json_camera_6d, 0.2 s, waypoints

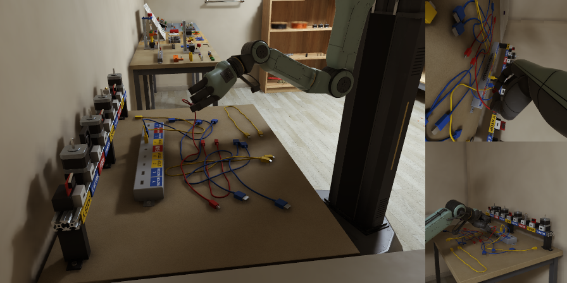R -66 -107 1012, -81 47 35, -18 37 -91, 0, tips 21 44 129, 26 68 132, 8 55 75, -14 52 67. Base. Camera 434, -1 -90 -43
{"arm": {"position": [-0.066, -0.107, 1.012], "rotation": [0.555, 0.803, 0.217, -0.179, 0.370, -0.912], "gripper": 0.000, "thumb": [0.021, 0.044, 0.129], "index": [0.026, 0.068, 0.132], "middle": [0.008, 0.055, 0.075], "ring": [-0.014, 0.052, 0.067]}, "base": [0.000, 0.000, 0.000]}

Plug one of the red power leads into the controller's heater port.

{"arm": {"position": [-0.044, -0.105, 1.023], "rotation": [0.555, 0.823, 0.121, -0.349, 0.362, -0.864], "gripper": 0.000, "thumb": [0.024, 0.058, 0.122], "index": [0.027, 0.054, 0.123], "middle": [0.008, 0.055, 0.075], "ring": [-0.014, 0.052, 0.066]}, "base": [0.000, 0.000, 0.000]}
